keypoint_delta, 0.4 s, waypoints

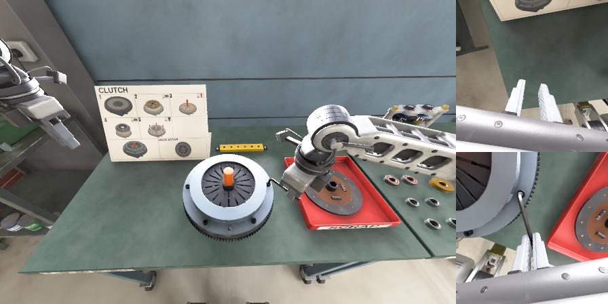R 169 359 205, 1 100 0, 75 -1 66, 5. L -418 262 299, 0 100 0, 94 -1 -34, 24. Base. Head 0 45. Camera 495, 0 71 71, 100 0 0

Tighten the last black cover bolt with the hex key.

R454500484496500515499500483 L499500500 B500500500
